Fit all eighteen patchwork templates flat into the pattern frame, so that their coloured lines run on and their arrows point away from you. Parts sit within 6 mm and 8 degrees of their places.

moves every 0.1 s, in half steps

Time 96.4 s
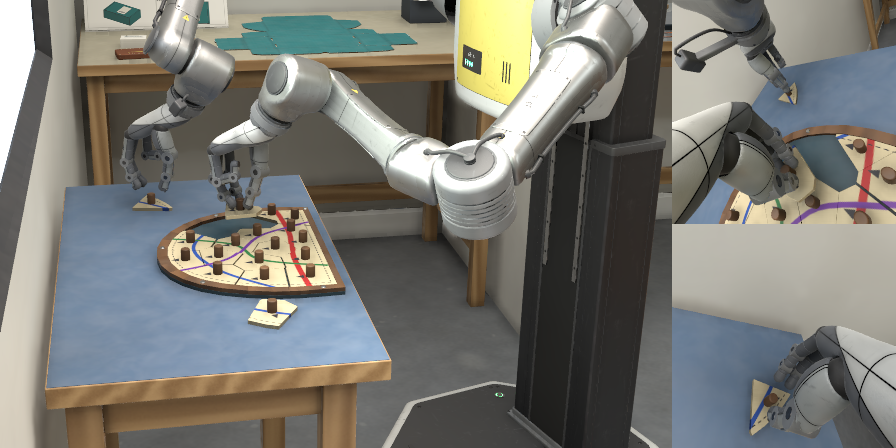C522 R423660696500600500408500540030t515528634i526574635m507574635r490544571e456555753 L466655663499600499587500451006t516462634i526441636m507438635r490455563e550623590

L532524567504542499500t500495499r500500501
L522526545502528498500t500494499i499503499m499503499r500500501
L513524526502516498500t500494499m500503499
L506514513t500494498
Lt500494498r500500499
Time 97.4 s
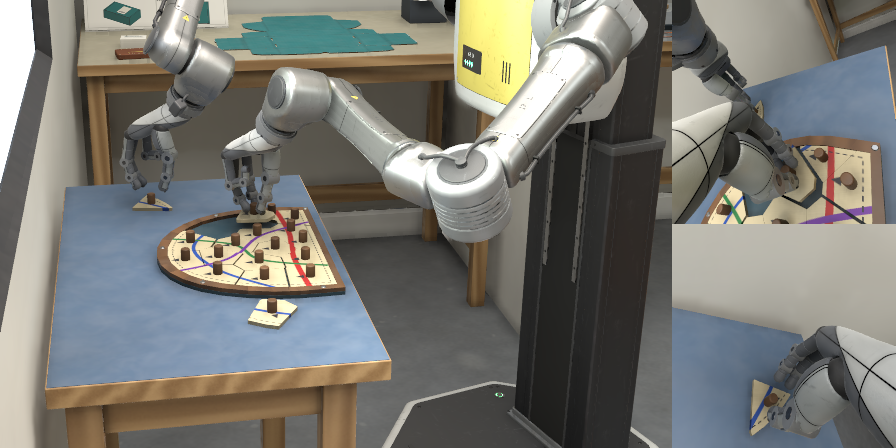C522 R423660696500600500408500540030t515528634i526574635m507574635r490544571e456555753 L469660672500600500577500437006t516462635i525441636m507439635r489455563e548625593

R504498499 Lt499495498m500502499
Lt499496498i500502499m500501499r500500501
Lt499496499m500502499r500500502
Lt499494498
Lt499494498i499503499m500503499r499500500
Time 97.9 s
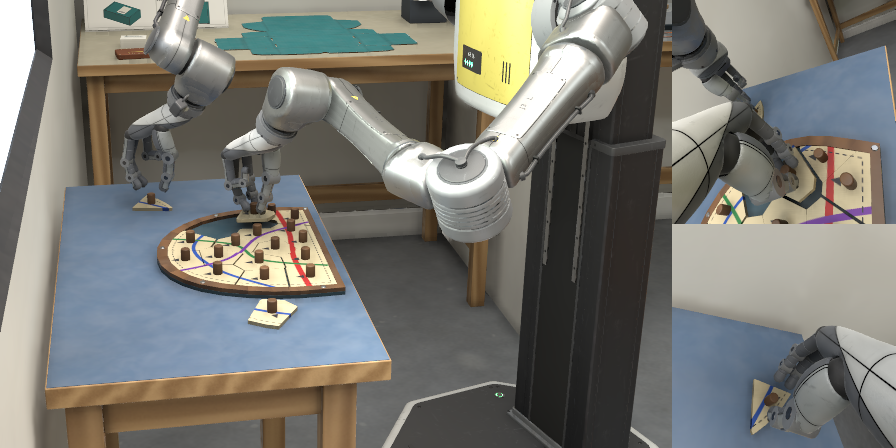C522 R423660696500600500408500540030t515528634i526574635m507574635r490544571e456555753 L469660672500600500577500437006t516462634i526441635m507438635r489455565e548625593

R500504500t500503500i500498500m500496500 L502500500t499494498r500500499
R500514500t501504500i500496500m500495500 L502502498500498502500t499494499
R500520500m500495500 L502506498500496502500t499494499
R500522502t501504500i500496500m500495500 L502512500t499494499
R502516502i500496500m500495500 L502516502t499494498
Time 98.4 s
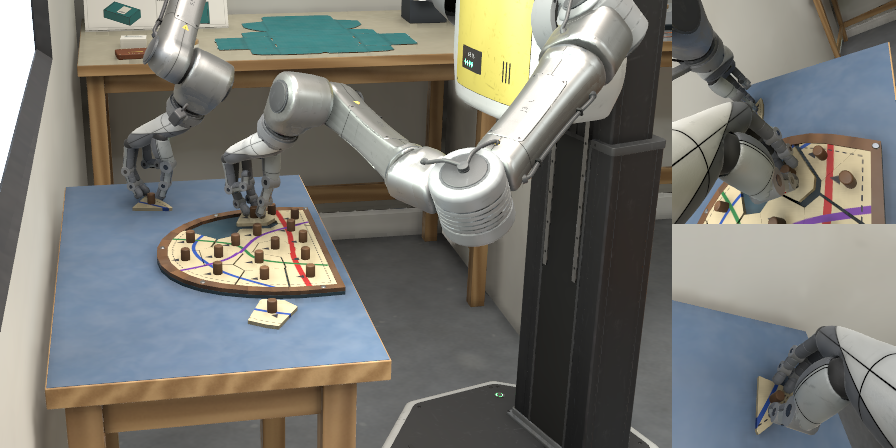C522 R423664696500600500408500540020t516533634i526569635m507568635r490544571e455558752 L469662671499600500578501438006t516462635i526441635m507438635r489455564e549627593

R502510502t500503500i500496500m500495500 L502512502t499494498
Rt500503500i500496500m500495500 L506506499t499494498
Rt501503500i499496500m500496500 L511502496t499494498
Rt501503500i499496500m500497500 L511500496t499494498
Rt501503500i500496500 L508500499t499494498
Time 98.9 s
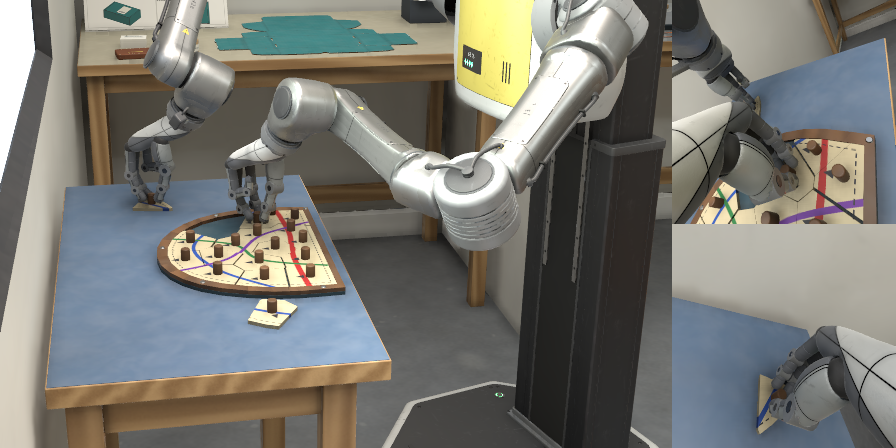C522 R423665696500600500408500540010t516537634i525563635m507562636r490544571e455559752 L471664671499600500578501438005t517462634i526441635m507438635r489455564e551628592

Rt500499500i500499500 Lt499495498r500499499
Rt500503499m500497499r500500499 Lt499495499
Rt500503499r500500497 Lt499495499
Rt500505499i500499500m500497499 Lt499495499
Rr500500497 Lt499496499r500501501
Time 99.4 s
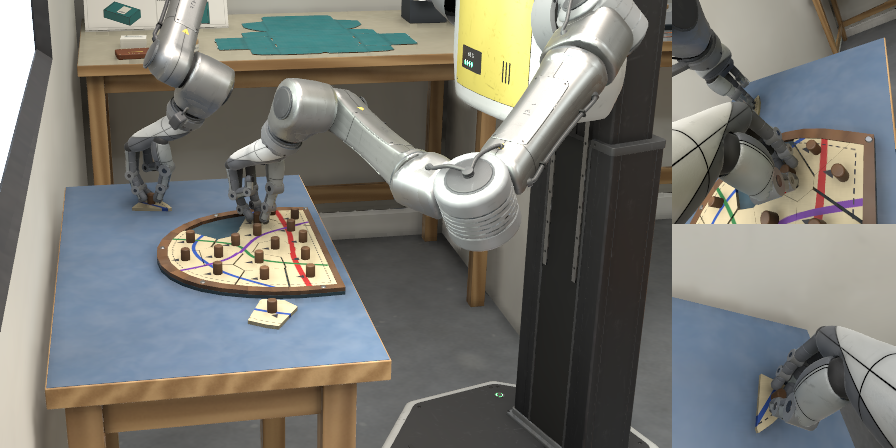C522 R423665696500600500408500540008t516538634i525562635m507561636r490544568e455559752 L471664671499600500578501438006t517462634i526441635m507438635r489454563e551628592

Rr500501497 Lt499498499i500501499m500501499
R502498500500500498500t500503499 L502500502500500498500t500501500i500501500m500501500r500499500
Rt500503499m500496498e501502492 Li500499500m500499500r500499499
L502498502t500501500
R502490500 Lt500501500i500498500m500499500
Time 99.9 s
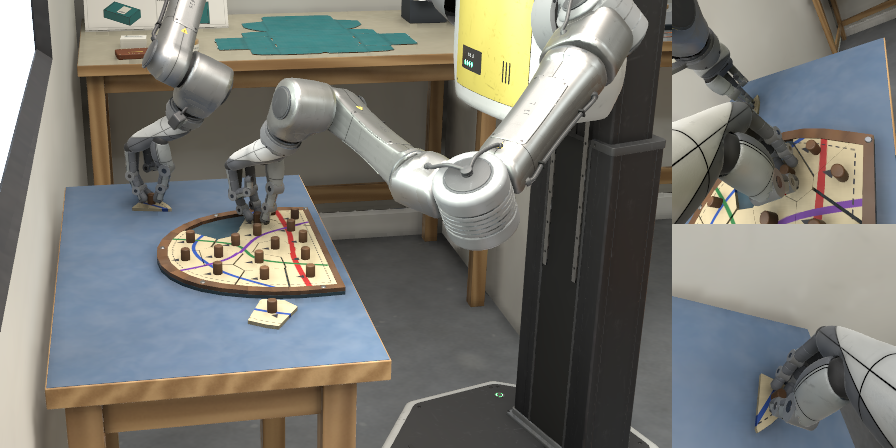C522 R423665696501600500408501540008t516537634i526562635m507561635r489545566e455558751 L471664671500600500578500438008t516463634i526440635m507437636r489454563e551628593

R502476500 Lt500501500i500498500m500499500
R504462499 L502490500t499505500i500495500m500495500r500500501
R508456499500494500500 L502478500t499508500i500490500m500490499r500501504
R515456493500486500500 L502466498500498500500t499509500i500488500m500489499r500501505
R522464488500476500500 L502460489500494500500t499505500m500494500r500501505
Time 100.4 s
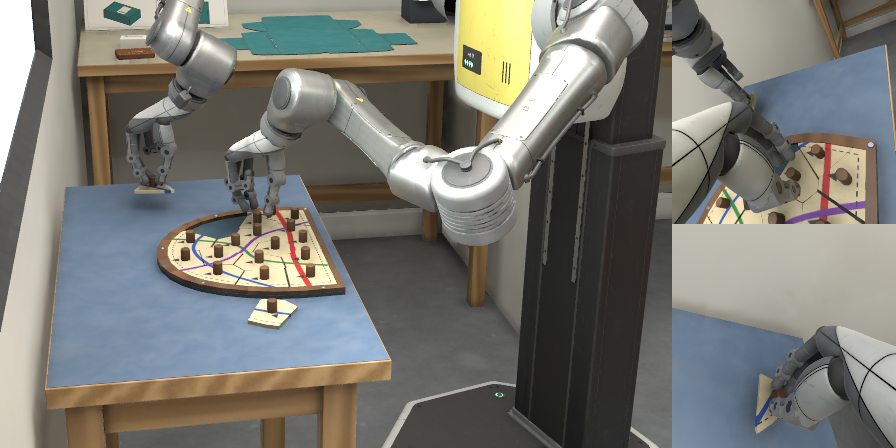C522 R425656695501600500406501534008t516537634i526561635m507561635r489545566e456552754 L471659671500600500579500439028t515472634i526429635m507426635r489455567e550626592

R533476480500464500500 L505462473500486500500r500501504
R542486472500452500500 L508468454500476500500r500501503
R549492467500442500500 L512478431498462500500
R554496462500436500500t500505499m499497499r500500499 L514488408498450500500
R558498461498432500500i500499499e503488508 L515494392500442500500
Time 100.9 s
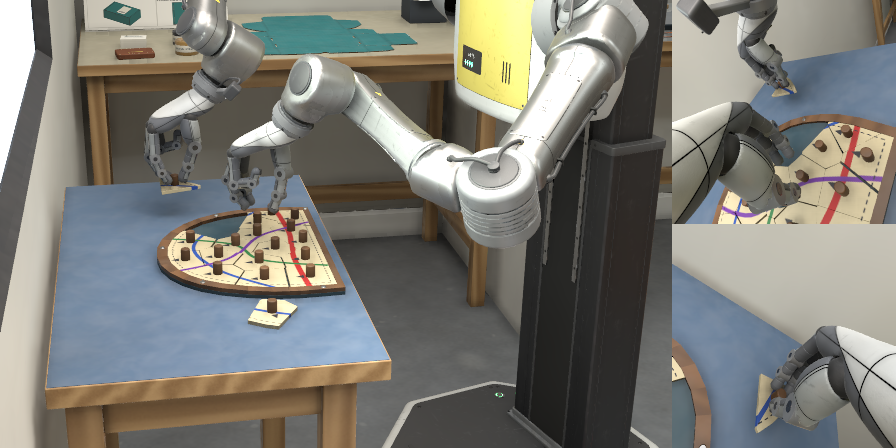C522 R436654687500600501401500487008t516538634i526562635m507561636r490545565e457547757 L473654654500600500594500466030t515473634i526426635m507426635r489456571e557625586

R560498461498432500500t500505499 L517498379500436500500
R558498463498432500500t500505499i499498499m500496498r500500499 L518500373498432498500
R558498463500432498500t500504499 L518500371498430498500
R557500464500432498500 L517500369498430500500e549498479
R553504466498436498500 L517500369498430500500e542496482
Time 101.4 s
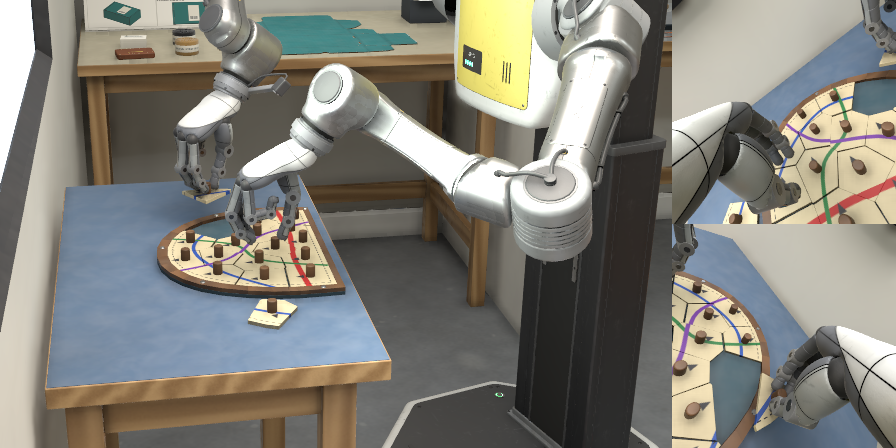C522 R451654677500600501426500432007t516538634i525561635m507561635r490545564e458545758 L478653621500600501597500525030t515473634i526426635m507426635r489456571e573626579

R546512472498446498500 L516502375498432498500e532498486
R537520477498456498500 L516504383498436498500
R525524483498468498500 L514512398496446499500
R517526491500480498500 L512518417496456501500
R509520496500490500500t500504499i501500500 L508522442498468500500
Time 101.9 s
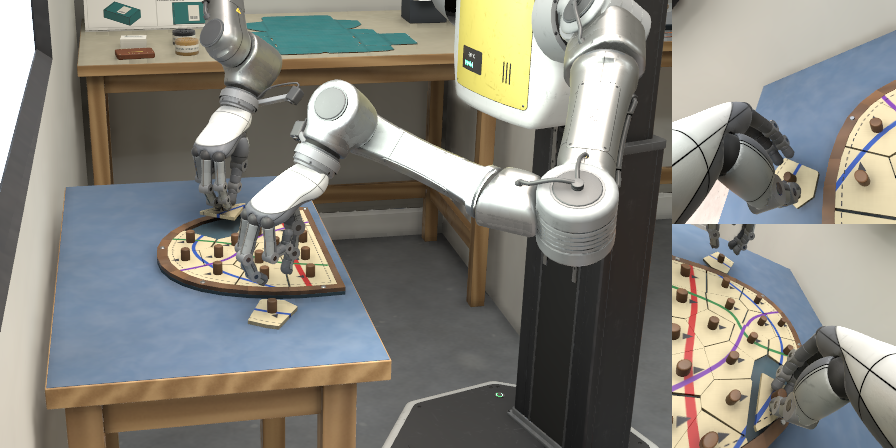C522 R458659672501600501450501413007t516538634i525561635m507561635r490545564e458547754 L482656595500600501574500567030t515473634i526426635m507426635r489456571e580627577

Rt500503499m500497499 L506522464498478500500
Rt500503499r500500501 L503518483498488498500
R503498504t500504499
Rt500504499i499500500
L502498502
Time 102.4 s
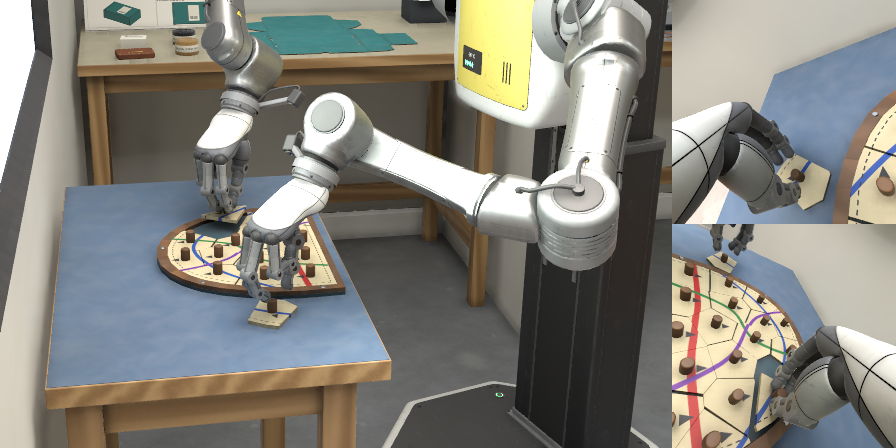C522 R458660672500600500451500413007t517538634i526562635m507561636r490545565e458548754 L482660591501600500569500572030t515473634i526426635m507426635r489456571e581628578

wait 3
R501500504t499503499
hold
Rt499503499
Rt499504499
Rt499504499
Rt499504499 L500500502t500498500i500502500m500502500
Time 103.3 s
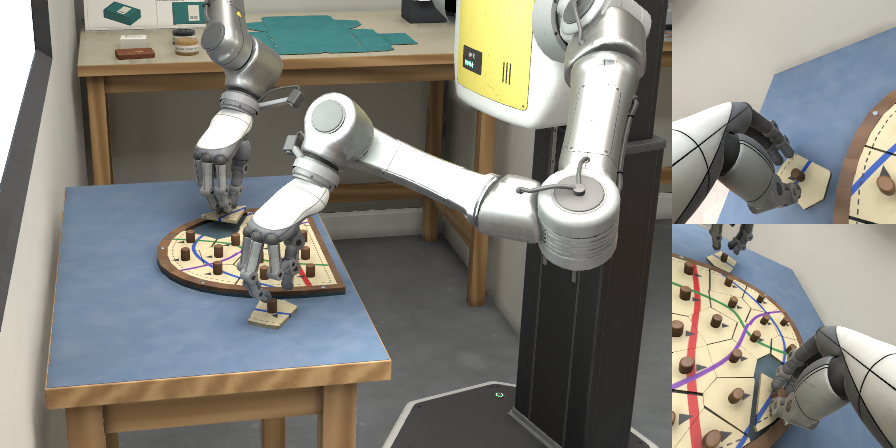C522 R458660672500600500451500413008t516538634i525562635m507561636r490545565e458548754 L482660591501600500569500572030t515473634i526426635m507426635r489456571e581628578

R501500504500494500500t499504499 L498508502500500502500t501494500i500505500m500505500
R501504506498490500500t499504499 L498518502m500505500
R501510504498492500500t499504499 L500522502t501495500i500505500m500505500
R503516504t499504499 L500520502t501496500i500505500m500505500
R502514502t499504499 L500514502t501496500i500505500m500505500
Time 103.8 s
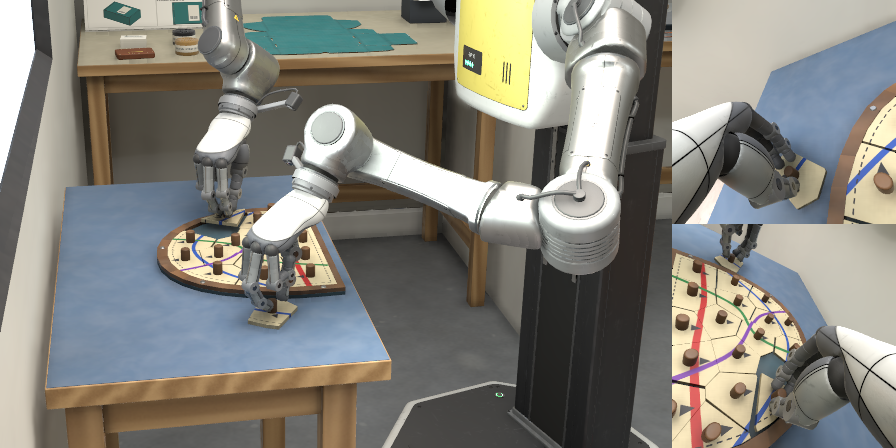C522 R458662672500600500455500411008t516538634i525562635m507561636r490545565e457549755 L482664591500600500569500572017t516466634i526433635m507433635r489456571e582631579

R503510504t499504499 L500508502t501496500i500505500m500505500
R503504508500502500500t499504499 Lt501496500i500505500m500505500
R504502511t499504499 Lt500498500i500501500m500501500
R504500509500502500500t499504499m499496498 Lt500495498i499502499m500503498r500500498
Rt499503499 Lt500496498m500502498r500500497
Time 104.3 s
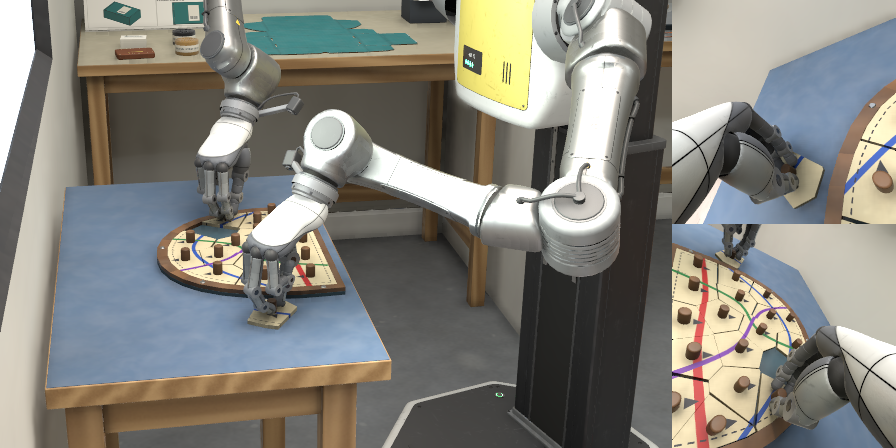C522 R458664674500600500454500411007t517538634i525562635m507561636r490545565e456551756 L482665591500600500569500572008t517462634i526438635m507437635r489456571e582631579

Rt499503499 Lt500496499i499503499m500503499r500500497
Rt499503499 Lr500500497
Rt499503499 Li500502500
Rt499503499 Lt500496499r500499498
Rt499503499m500498499 L502494502
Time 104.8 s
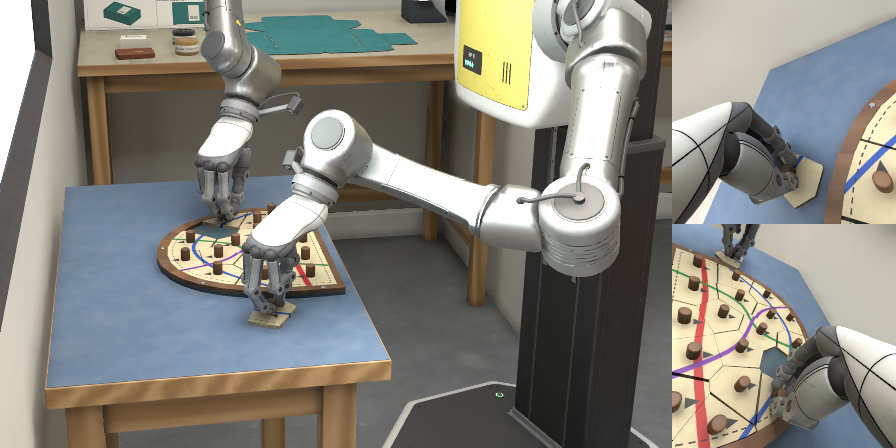C522 R458664674501600500454500411007t517538634i525562635m506560635r490545565e456551756 L482665591500600500569500572007t517461634i525439635m507438635r489456566e582631579

R502500502500500502500t500501500m500499500 L502482502e495488495
Rt500499500i500501500m500501500 L500468502e490482492
L499456506498504500500
Rt500499500i500502500m500501500 L495452517500510500500
Rt500499500m500501500 L489458530500520500500
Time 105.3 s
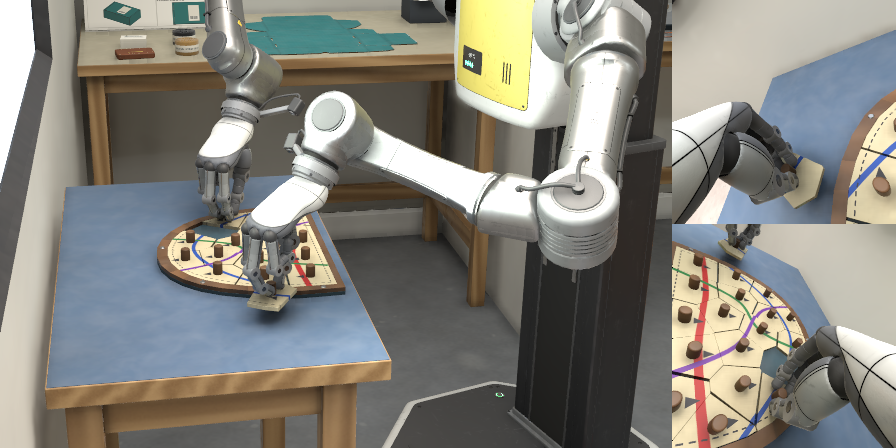C522 R459664674500600500454500411010t516537634i525563635m506562635r490545565e456552756 L481659592500600500570501571007t517461634i526439635m507438635r489455566e580627577

R500496502t500497500i500503500m500504500 L484468546500532500500
R500478502t499493500i500507500m500509500r500499502e508476490 L479480563500546500500
R501458504t499492500i500509500m500511500r500499504 L473490578500556500500
R502438510500504500500r500499505 L467494591500566500500t500496499
R500430520500508500500 L465498600500570500500t500495499i500502499m500503499r500500499
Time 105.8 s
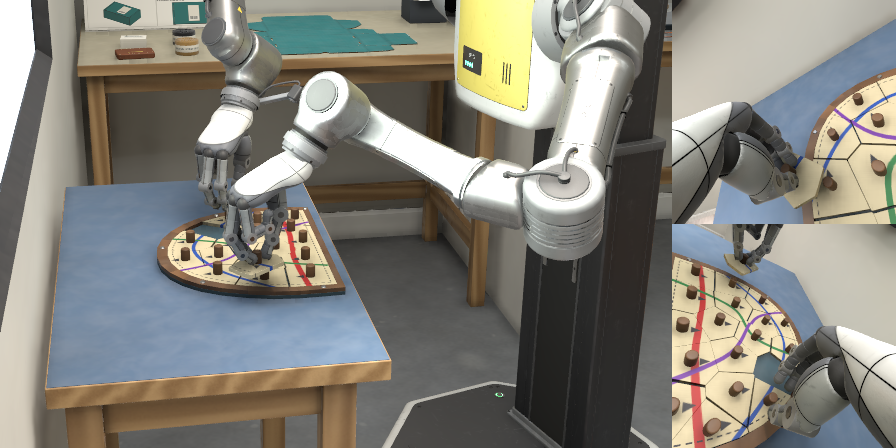C522 R458659674500600500454500411026t515530634i525571635m506572635r490544568e459544757 L476654606500600499591500541007t517461634i526439635m507438635r489455566e575624577

R495430540500518500500r500500502 L463496602502572500500t500495499e459482507
R490438561502526500500r500500501 L463498602502574500500t500495498r500500498
R485444586502536500500r500500501 L461496600502574502500t500495498
R482450605500544500500 L463498600502572502500t500495498m499504498
R481452613500550500500e529472596 L463498602502572502500t500495499
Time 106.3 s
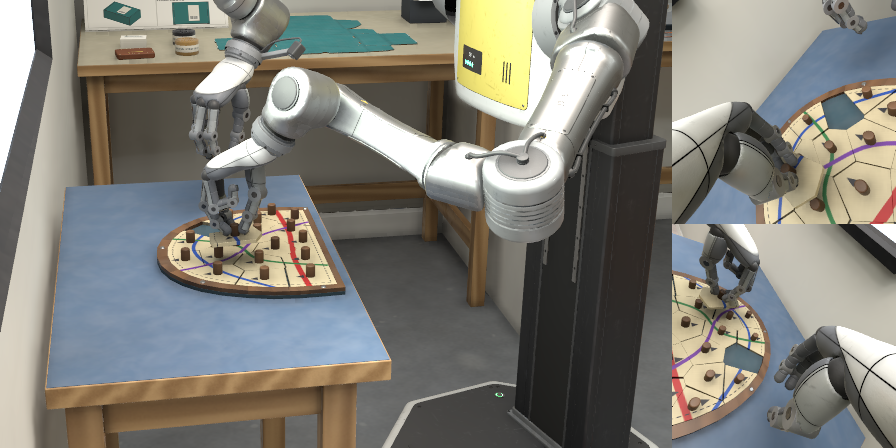C522 R455641691499600499432499427030t515528634i525573635m506574635r490544571e464533775 L465654634500600499596499472006t517461634i526439635m507438635r489455564e562619580

R481456611502550500500m501500500e534472587 L463498600502572502500
R484460594502544500500e533478573 L466502593502570500500
R489470575502534500500e527488558 L469506587502562500500t500495499m500503499
R493480550502522500500 L474516572502552502500t500495499
R495488529502514500500 L480522556502540502500t499495499
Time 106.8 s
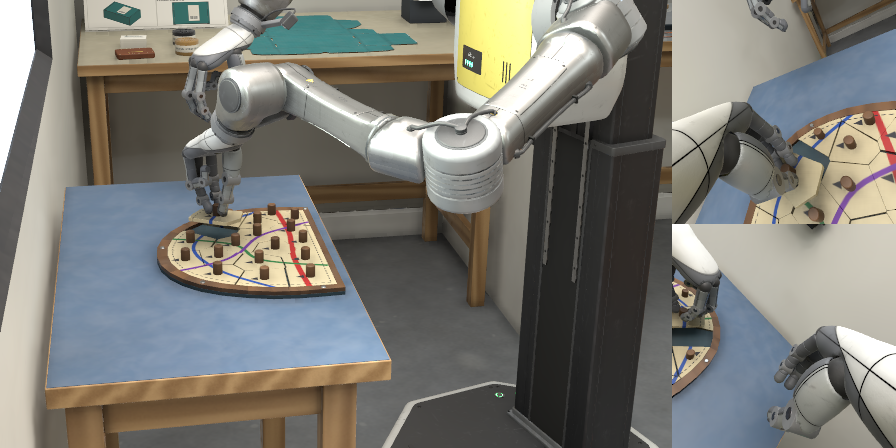C522 R451632713500600499412499453030t515528634i525573635m507574635r490544571e472529795 L456655657500600499565499424006t517461634i526439635m507438635r489455564e544614590

R500494512 L488526535502526500500t499495499
L495520519502516500500t499495499
L499512508t499495498
L502504502500502502500t499495498
R502498500 Lt499495498
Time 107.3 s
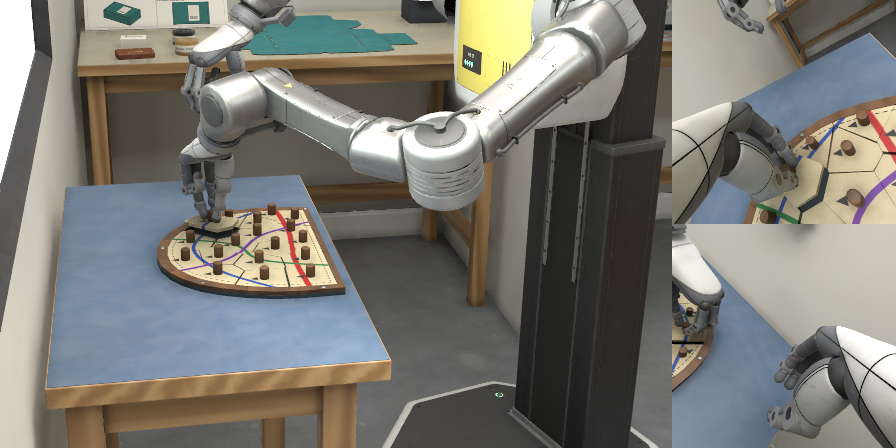C522 R450632714500600500410500456030t515528634i525573635m507574635r490544571e472529796 L453660662500600500554500416006t517461634i526439635m507438635r489455564e539615594

Lt499495499
Lt499495499
Lt499495499
R504498497 Lt499495498
L504498497t499495498
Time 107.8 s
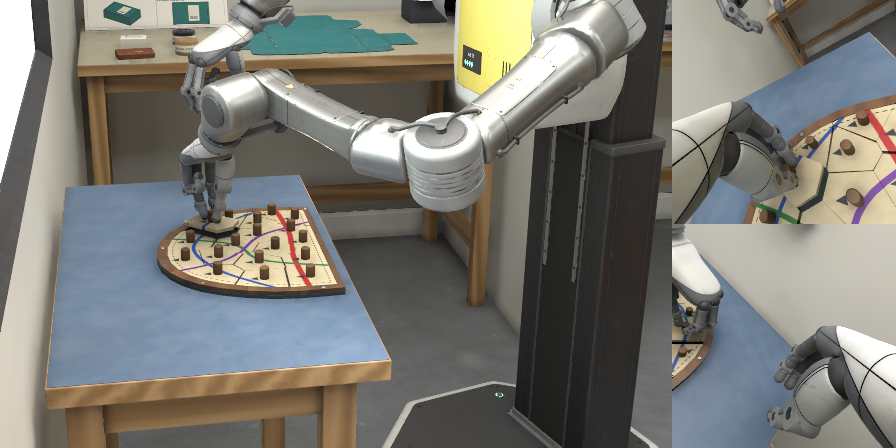C522 R450632714500600500410500456030t515528634i525573635m507574635r490544571e472529796 L453660662500600500554500416006t517461634i526439635m507438635r489455564e540615594

Lt499495498
Lt499495499
L502498500t499495499
Lt499495499
L502500500500502500500t499495499
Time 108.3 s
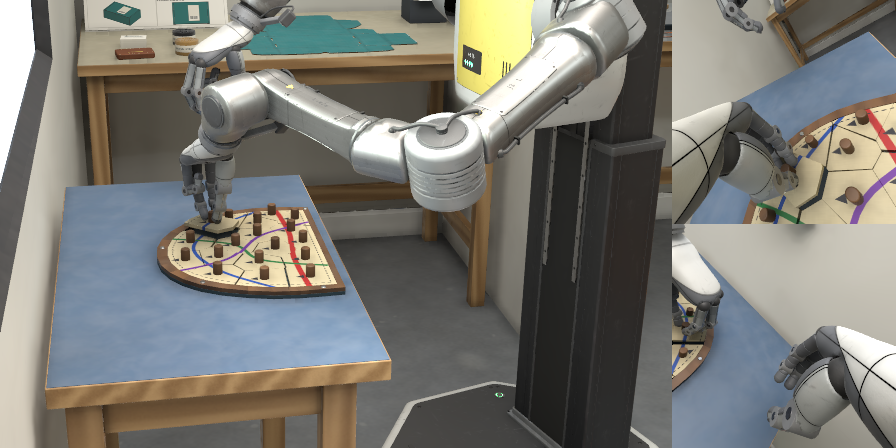C522 R450632714500600500410500456030t515528634i525573635m507574635r490544571e472529795 L453660661500600500554500416006t517461634i526439635m507438635r489455564e540615594

L502500500500506500500t499495498
L502506500500508500500t499495498
L502512500t499495498
L504514499t498495499
L504510501t498495499
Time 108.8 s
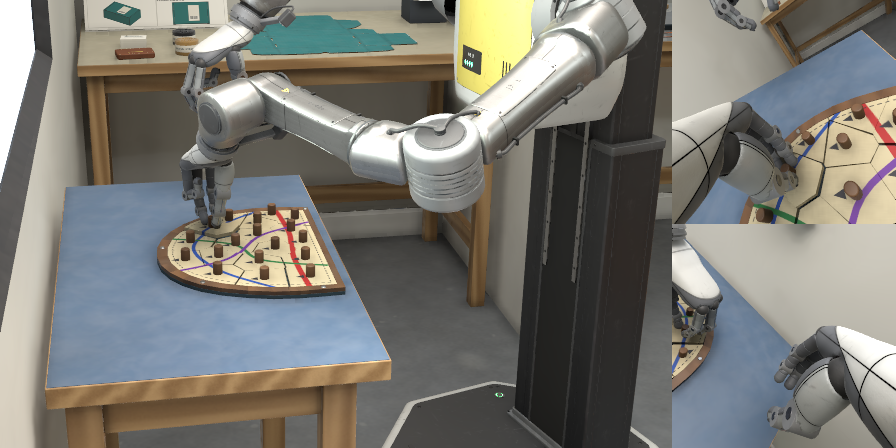C522 R450632714500600500410500456030t515528634i525573635m507574635r490544571e472529795 L453663661500600500551500414006t517461634i526439635m507438635r489455564e540616594

L502506502t498495499
Lt498495498
L502500500t498495498
Lt498495498
L502500500t498495499
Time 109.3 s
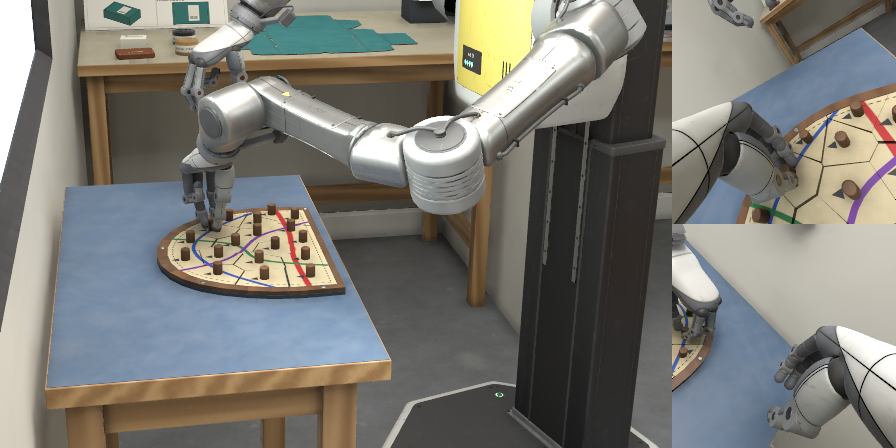C522 R450632714500600500410500456030t515528634i525573635m507574635r490544571e472529796 L453664662500600500551500414006t517461634i526439635m507438635r489455564e540617595

Lt498495499
Lt498495499
Lt498495498
Lt498495498
Lt499497499i500501500m500502499
Lt500500501i500501500m500501500
Lt500501500i500499500m500499500
hold
Lt500501500i500498500m500498500
Lt500501500i500498500m500498500
L504488499t499505500i500495500m500494500
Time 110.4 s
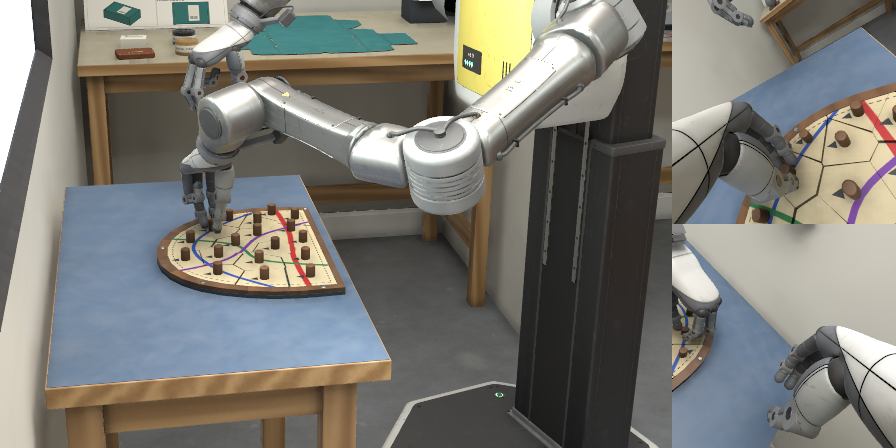C522 R450632714500600500410500456030t515528634i525573635m507574635r490544571e472529795 L453664662500600500551500414010t516463635i526437635m507435635r489455564e540617595

L504468499t499508500i500491500m500492500r500501504
L503446495500498500500t499509500i500491500m500492500r500501506
L504432489500496500500r500501506
L507430472500492498500r500500504
L512434451500488500500
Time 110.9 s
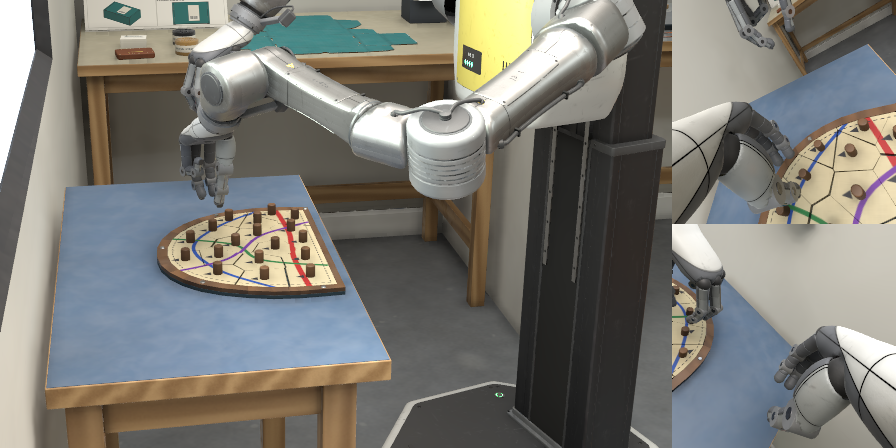C522 R450632714500600500410500456030t515528634i525573635m507574635r490544571e472529796 L454650658500600500554500416029t515472634i526427635m507427635r489456570e540610591

L516442428500480500500
L522446407500474500500
L525450388500470498500
L527450375500466498500
L527452375500466500500e568462449
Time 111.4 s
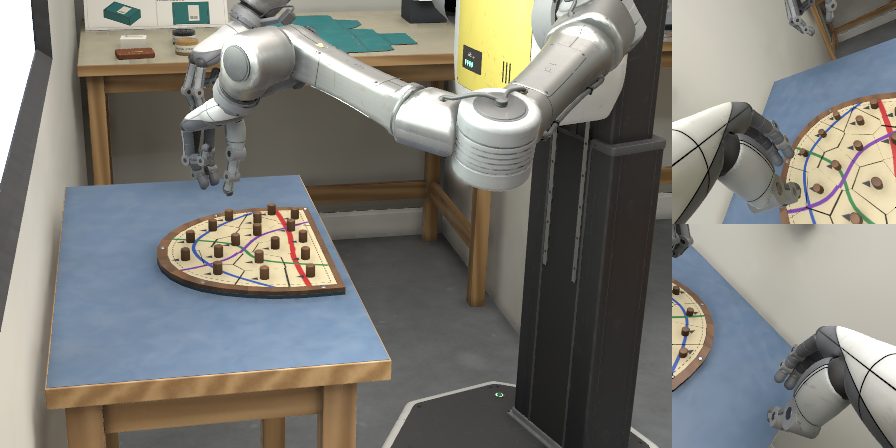C522 R450632714500600500410500456030t515528634i525573635m507574635r490544571e472529796 L460636631500600500574500433029t515472635i526427635m507427635r489456571e554603579

L525452380500466500500
L522460397500470500500
L518466418500476500500
L514478441498484498500
L510484464498490498500
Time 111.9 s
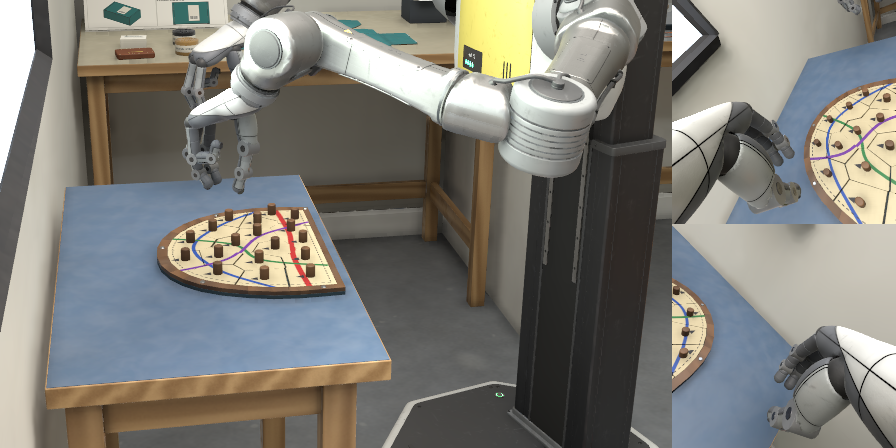C522 R450632714500600500410500456030t515528634i525573635m507574635r490544571e472529796 L465628609500600500587500450029t515472635i526427635m507427635r489456571e567595571

L505490483
L503496495500498500500
L502498500
hold
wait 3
L501498504
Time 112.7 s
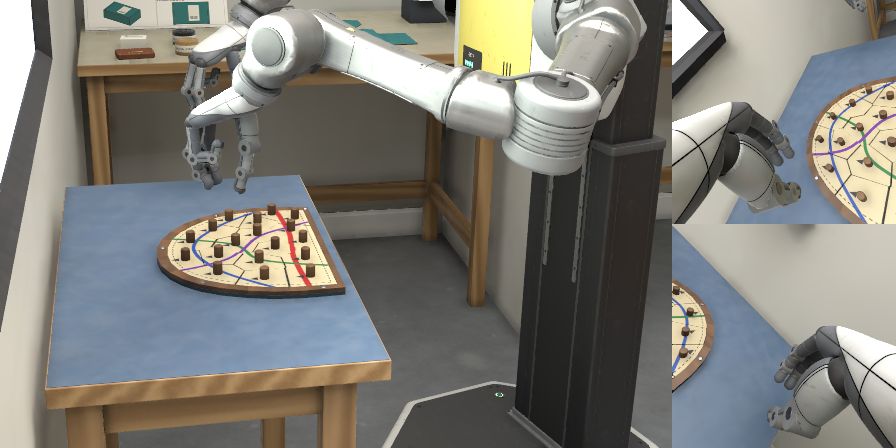C522 R450632714500600500410500456030t515528634i525573635m507574635r490544571e472529795 L465628608500600500587500451029t515472635i526427635m507427635r489456571e569594570

hold
hold
hold
hold
hold
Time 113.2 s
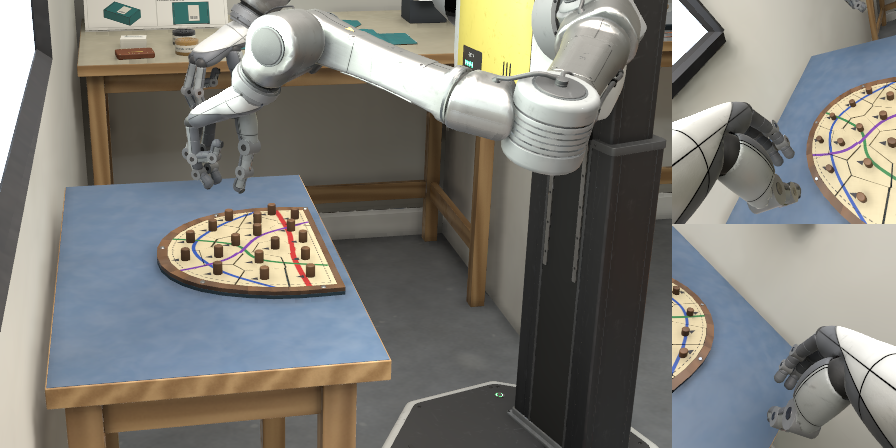C522 R450632714500600500410500456030t515528634i525573635m507574635r490544571e472529795 L465627608500600500587500451029t515472635i526427635m507427635r489456571e568594570

hold
hold
hold
hold
hold
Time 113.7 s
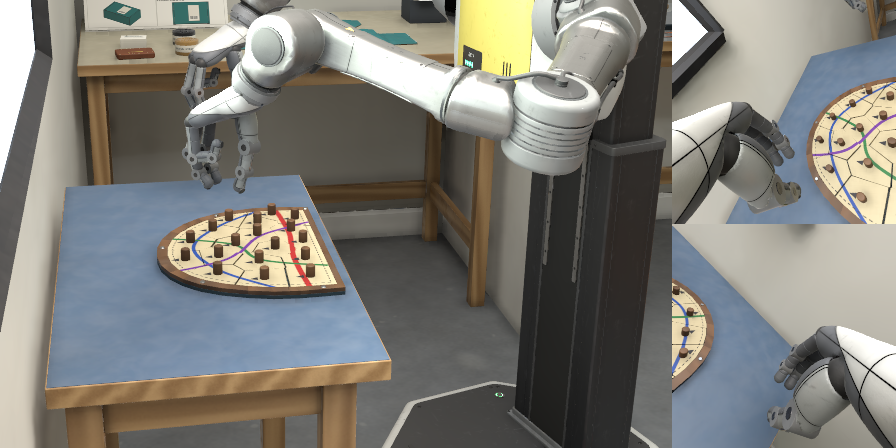C522 R450632714500600500410500456030t515528634i525573635m507574635r490544571e472529796 L465627608500600500587500451029t515472635i526427635m507427635r489456571e568594570

done
